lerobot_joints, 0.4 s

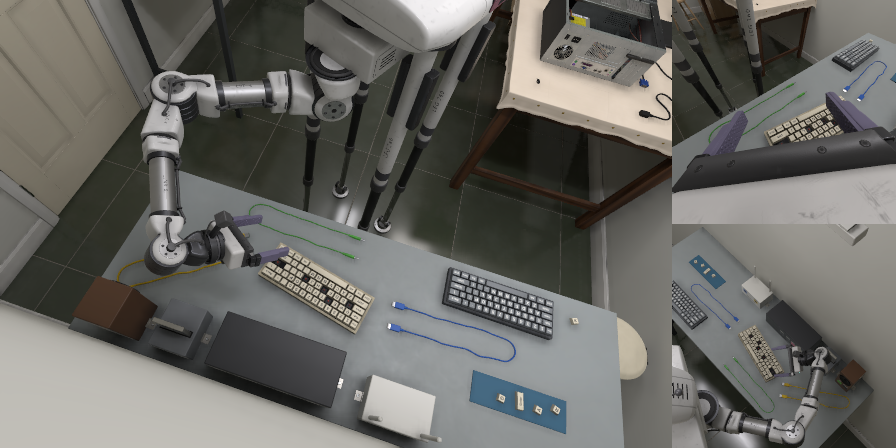R joints 39 97 -95 94 -22 102 -120, 590 141 191, -84 30 -45, 20 94 27, 110. Torso joints 621. Base. Camera 796 427 945, -39 -23 -89, -66 74 10
{"j1.pos": 39.0, "j2.pos": 96.9, "j3.pos": -94.9, "j4.pos": 93.9, "j5.pos": -22.0, "j6.pos": 101.5, "j7.pos": -119.9, "grip.pos": 100, "t1.pos": 620.6, "forward.pos": 0.0, "left.pos": 0.0, "turn_left.pos": 0.0}

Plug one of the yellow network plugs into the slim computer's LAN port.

{"j1.pos": 47.3, "j2.pos": 100.0, "j3.pos": -102.0, "j4.pos": 91.3, "j5.pos": -27.4, "j6.pos": 100.1, "j7.pos": -119.1, "grip.pos": 100, "t1.pos": 620.6, "forward.pos": -0.1, "left.pos": 0.0, "turn_left.pos": 0.0}
